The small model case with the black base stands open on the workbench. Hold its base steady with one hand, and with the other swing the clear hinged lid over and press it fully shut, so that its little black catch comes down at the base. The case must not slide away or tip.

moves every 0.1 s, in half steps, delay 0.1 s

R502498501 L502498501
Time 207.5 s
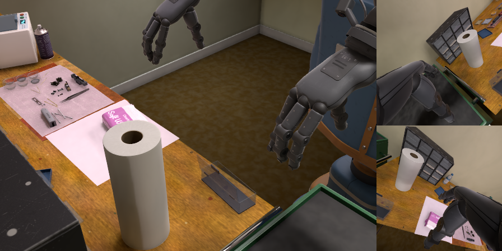C536 R488605468500600500412500453096t517487622i529606624m506607625r482607621e505588552 L541595375500600500588500547096t517513622i529394623m506393625r482393621e611566327

hold
Rr501490501
Rr504458495
Rr505437468
Rr504447448
Rr501475453
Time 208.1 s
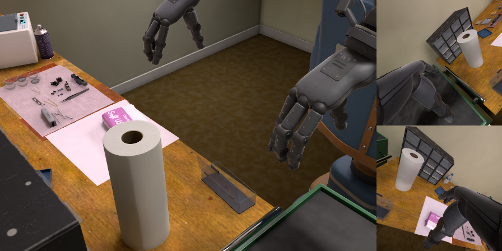C536 R488605468500600500412500453096t517487622i529606624m506607625r486565615e505588552 L540595375500600500588500547096t517513622i529394623m506393625r482393621e611566327

Rr500495475
Rr500500492
Rr500500497 Lm500501500r500501500
R504504497496500498500t500506502i499494501m500494500 L498498508t500495502i499506501m500506500r501506500
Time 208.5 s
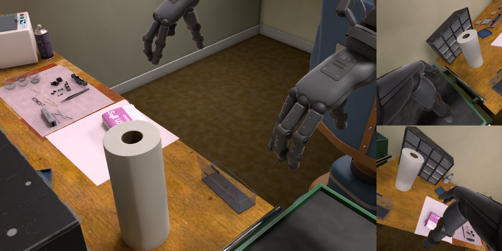C536 R488605468500600500412500453096t517487622i529606624m506607625r487540568e505588552 L540595375500600500588500547096t517513622i529394623m506393625r482393621e611566327

R506518494491498495500t500511502i499489501m500488500 L490498522500498500500t500489502i499511501m500512500r501512500
R506534489483496493500t500506502i500497501m500497500r500500499 L479500539i499511501m500512500r501512500
R507544488476494489500t500516503i500493501m500492500r500500497 L472502551500496500500t500489500i499512500m500512500r501512500
R508552486474494486500t500503500i500497500m500497500r500499500 L469508558t500490500i500505500m500505500r500505500
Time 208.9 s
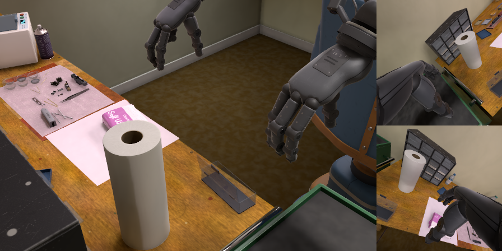C536 R489610466504600493413500451086t517495624i528598625m506598625r487540567e507590555 L538596379500600500588500548083t517504624i528404625m506403625r483404621e605565329

R510558482472494485500t500508501i500495500m500494500r500500499 L467512562499496502500t500495500i500504500m500505500r500505500
R510562481471494487500t500515501i500493501m500492500r500501498 L465518561499496502500t500496500i500503500m500504500r500504500e437484541
R510562481471494487500t500495498i500501499m500500499r500501501 L468524560500496500500t500493500i500505500m500503500e445474543
R510560481471492487500t500498499i500499500m500498500r500500501 L469530558500496500500t500499500i500502500m500502500e444492545
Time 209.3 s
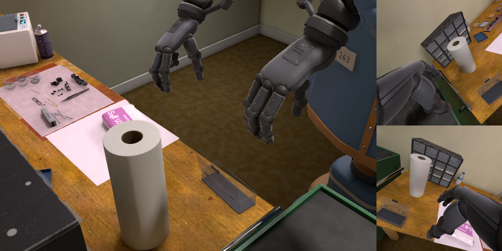C536 R491623461515595474415499447072t517505626i528593625m506593625r487540565e515595564 L530599392500600500586500551068t517496624i527411625m506411625r484411621e590563337

R511560479469492486500t500506500i500495500m500495500r500500499 L470536556500496500500t500494500i500504500m500503500e444510545
R511562476469494486500t500495499i500501500m500502500r500500501 L471544550502496501500t500502500i500499500m500501500
R511562476471494487500i500503499m500504500 L474546548501496503500
R513560475472494485500 L476552544499496502500
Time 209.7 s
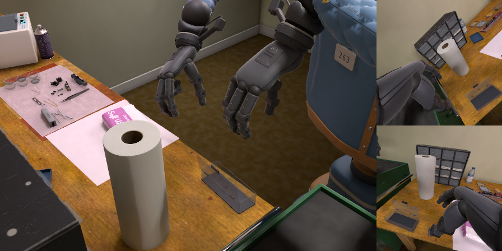C536 R493636456528585455418496443065t517508625i527589626m506589625r487541565e520600568 L522607404500600500584500554060t517491624i527415625m506414625r484413621e578563347

R515560476470492484500 L478554540500496500500
R515558476471492487500i500501500 L481556535502496501500
R514552478474494488500 L485552528502496501500
R512540482481496490500 L491542520e483520523
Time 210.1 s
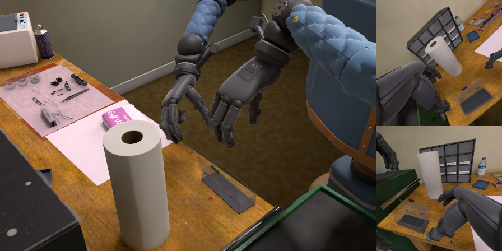C536 R496650451540569440421493439080t517499624i528594625m506595624r487541567e523607567 L517620414500600500583500556064t517493624i527413625m506413625r484413621e570570356

R509530487486498492500 L494532515499498502500
R507516490490498497500 L498518508
Re501508494
hold
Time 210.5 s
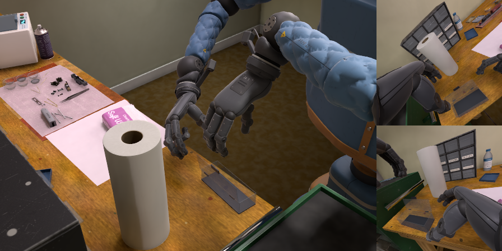C536 R498657447546559433422491438080t517498624i528595625m506595624r487541567e524613564 L514627417500600500582500558064t517493624i527413625m506413625r484413621e567574360

L503498499
hold
hold
hold
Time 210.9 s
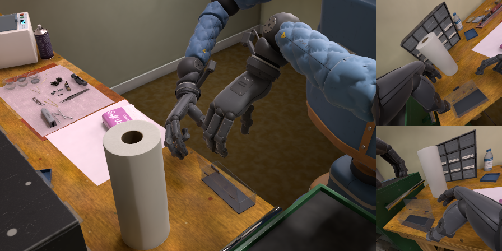C536 R498657447545559433422490438080t517498624i528595625m506595624r487541567e524613564 L514628417500600500582500558064t517493624i527413625m506413625r484413621e567574360

R505494498 L505494498
hold
L505496498
hold
L503498499
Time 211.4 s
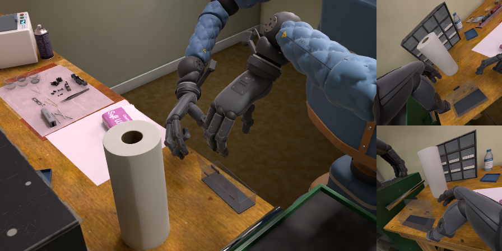C536 R499657447545559433422490438080t517498624i528595625m506595624r487541567e523612564 L515627417500600500582500558064t517493624i527413625m506413625r484413621e567574360

hold
R507506490
R515518481
R522528471
R525532466
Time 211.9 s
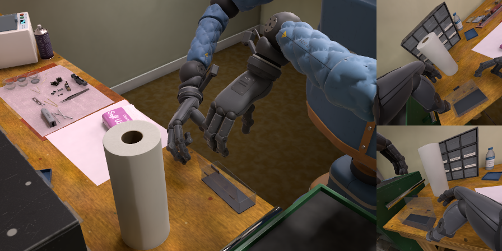C536 R500660445545559433422490438080t517498624i528595625m506595624r487541567e523614562 L515627417500600500582500558064t517493624i527413625m506413625r484413621e567574360

R527530462
R527524462
R524516468
R520508476
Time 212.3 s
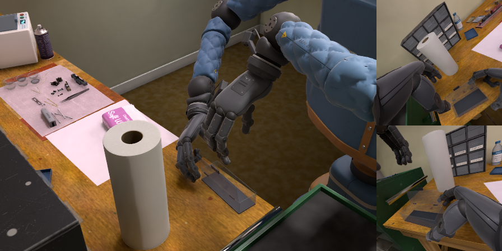C536 R506667437546559433422490438080t517498624i528595625m506595624r487541567e524621556 L515627417500600500582500558064t517493624i527413625m506413625r484413621e567574360

R511502488
hold
hold
hold
Rt500503500i500495500m500495500 L497506501
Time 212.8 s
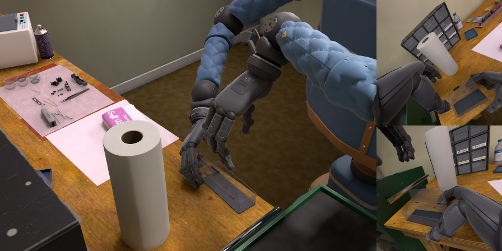C536 R507668434545559433422490438080t517498624i528595625m506595624r487541567e525625554 L515627417500600500582500558064t517493624i527413625m506413625r484413621e567574360

L494516503
Ri500495500m500495500 L490524506
Rt500503500i500495500m500495500 L488526505
Ri500495500m500495500 L488530505
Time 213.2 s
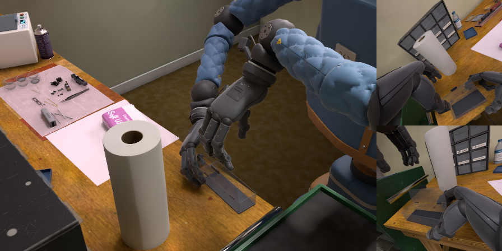C536 R507668435545559433422490438072t517501624i527590625m506590624r487541567e525625554 L513632418500600500582500558064t517493624i527413625m506413625r484413621e566576361

Rt500503499i500495500m500495500 L491534504
Ri500495500m500495500 L491534504
Rt500503500i500495500m500495500 L493534505
Rt500505500i500495500m500495500 L495536504
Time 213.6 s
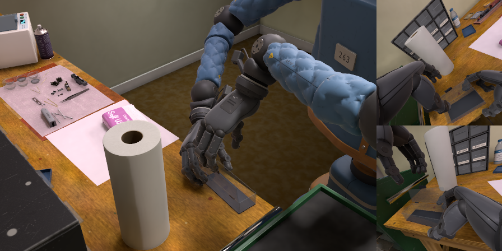C536 R507668435545559433422490438062t517505623i527583625m506584625r487541567e525625554 L510639419500600500582500558064t517493624i527413625m506413625r484413621e565581363

Rt500506500i500495500m500495500 L498536504e498516508
Ri500495500m500495500 L503536504
Rt500505500i500495500m500495500 L508534507
Rt500505500i500495500m500495500 L517528511
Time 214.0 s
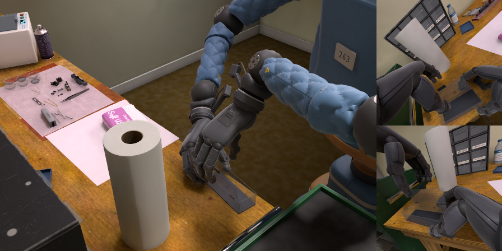C536 R507668435545559433422490438051t517510623i526578625m506578625r487541567e525624554 L509648420500600500582500558064t517493624i527413625m506413625r484413621e564585365

Rt500505500i500498500m500495500 L524520515
Rt499500500i500501500m500495500 L532508522
Rt500502500i500499500m500499500 L537500524
Rt500507499i500496499m500498499r500500499 L538498523e494502511
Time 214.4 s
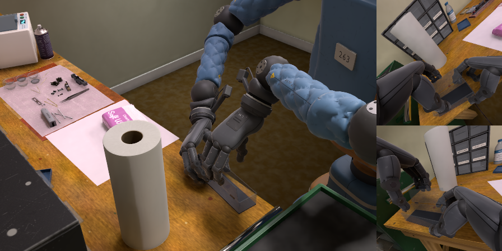C536 R507668435545559433422490438047t517511624i526577625m506573625r487541567e525625554 L514652425500600500582500558064t517493624i527413625m506413625r484413621e564589367

Rt501513499i499493499m500496498r500500497 L536500522
Rt501515499i499493499m500494498 L532504520
Rr500500497 L531512519
Rt501514498i499492499m500493498r500500497 L527518517
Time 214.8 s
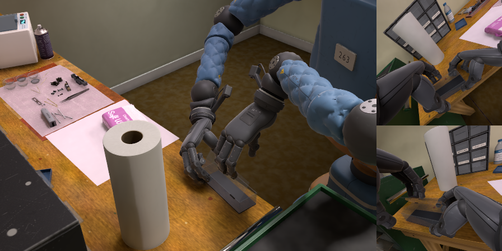C536 R507668435546559433422490438045t517513623i526576625m506573624r487541564e525625554 L521653429500600500582501558064t517493624i527413625m506413625r484413621e563590369

L524522515
Rr500500497 L521524511
L518522510
Rt501514499r500500497 L511518506
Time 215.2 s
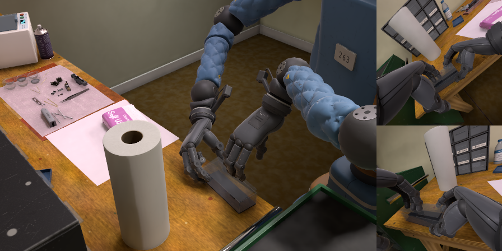C536 R507668435545559433422490438045t517513623i526575625m506573624r487541561e525625554 L526659433500600500582500558064t517493624i527413625m506413625r484413621e563595372

L506518501e500506504
L506522501501500498500e501506503
Rr500501498 L504526500
hold
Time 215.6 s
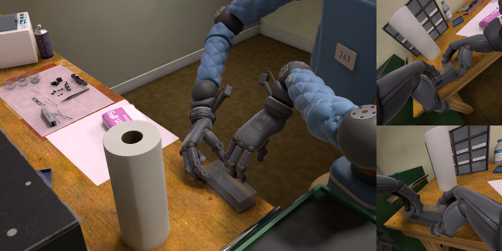C536 R507668435545559433422490438044t517514624i526576625m506573624r487541558e525625554 L526660433497600499581503558064t517493624i527413625m506413624r484413621e563596373

hold
Rt501511499i500494499m500495499r500501500 L506502501t500503500i500496501m500496502r500497500
Rt500504500i500498500m500498500r500500501 L506482501t500509500i501490501m500489502r499491500
Rt500499500i500501500m500501500 L503460499t500514500i501485500m500483501r499486500
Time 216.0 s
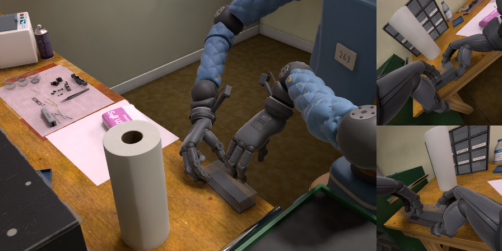C536 R507668435546559433422491438045t517513624i526576625m506573624r487542557e525625554 L527660433498600499581502558067t517495624i527411625m506411625r484412621e563596374

Rt500499500i500502500m500501500 L504442497t500515498i501489499m500483499
Rt500498500i500502500m500502500 L503438499i501493499m500491499r499492500e496464491
R503496499t500498500i500502500m500503500 L503440499t500505499i500497499m500498499r499495500e495462493
R495492509t500495500i501506500m500508500r500499501 L503440499e496464495
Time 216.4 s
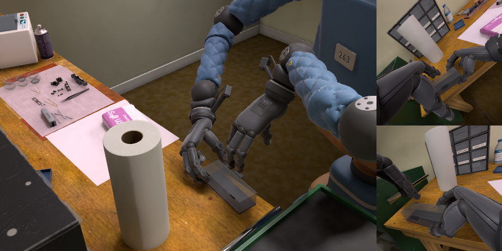C536 R507668435546559433422490438049t517511624i526578625m506575625r487542558e525625554 L527649433500600500582500558096t517510622i529399625m506394625r482398621e562591372

R486486522t500491500i501511500m500513500r500499505 L503440499r500498500e495456497
R477468538t500487500i501515500m500517500r500499505 L502442501i500499500e494440499
R471450546t500490500i501512500m500513500r500499506e478436536 L503442499e496434500
R471434546t500495500r500500504e485438535 L503446499e500434500
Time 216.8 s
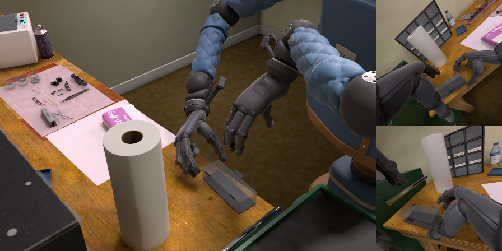C536 R503663441545559433422490438074t517500624i528591625m506591625r487540562e523619558 L527636433500600500582500558096t517511622i529396624m506395624r482395621e561580371

R477428538r500500503 L503452499e503436499
R487436525r500500502 L503462499e503454504
R492452514 L503472499e503468504
R497472505 L503486499e502482501
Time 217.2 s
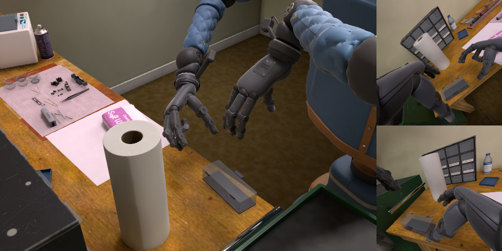C536 R498650448545559433422490438081t517498624i528595625m506595625r487540566e521607565 L527627433500600500582500558096t517511622i529396624m506395624r482395621e561567372

hold
hold
hold
hold
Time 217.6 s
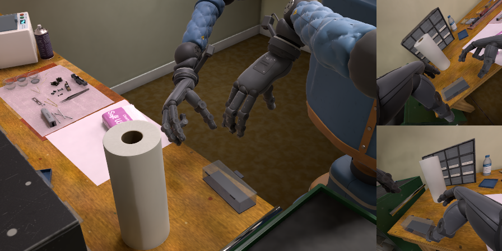C536 R497648449545559433422490438081t517498624i528595625m506595625r487540566e521605566 L527626433500600500582500558096t517511622i529396624m506395624r482395621e561565372

hold
hold
hold
hold
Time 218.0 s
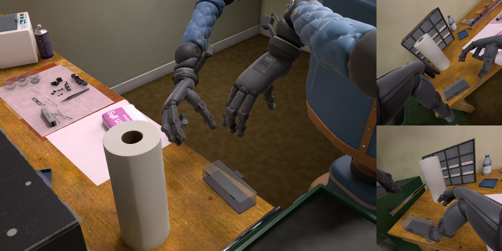C536 R497648449545559433422490438081t517498624i528595625m506595625r487540566e521605566 L527626433500600500582500558096t517511622i529396624m506395624r482395621e561565372

hold
hold
hold
hold
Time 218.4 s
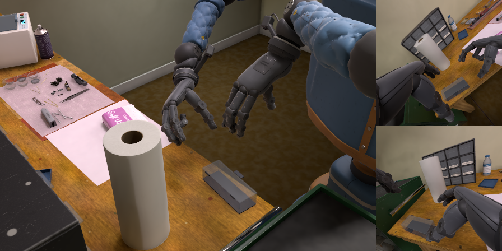C536 R497648449545559433422490438081t517498624i528595625m506595625r487540566e521605566 L527626433500600500582500558096t517511622i529396624m506395624r482395621e561565372

done
